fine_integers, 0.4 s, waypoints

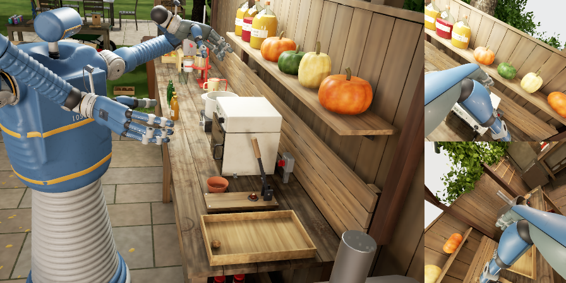R 628 -14 520, 49 86 -15, 85 -51 -10, 154, tips 26 -17 196, 37 167 199, 7 168 200, -22 168 194. L 499 528 639, 82 -9 -57, -9 -100 3, 140, tips 26 17 196, 33 -166 198, 7 -130 194, -22 -141 195. Camera 1444 -928 1018, -48 76 -44, 82 57 7
62795,-1362,51967,-17463,-8965,-14132,15360,2630,-1731,19637,3711,16702,19851,696,16783,19960,-2208,16840,19372,49914,52768,63860,27204,-1094,14291,13957,2640,1735,19636,3287,-16644,19830,721,-12981,19437,-2233,-14056,19477

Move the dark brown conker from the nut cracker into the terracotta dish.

62826,-1421,51918,-17444,-8962,-14149,15360,2630,-1731,19637,3711,16702,19851,695,16783,19960,-2208,16840,19372,49926,52755,63875,27211,-1104,14323,11062,2641,1728,19639,2754,-16682,19747,1091,-6956,12615,-1802,-6479,10753
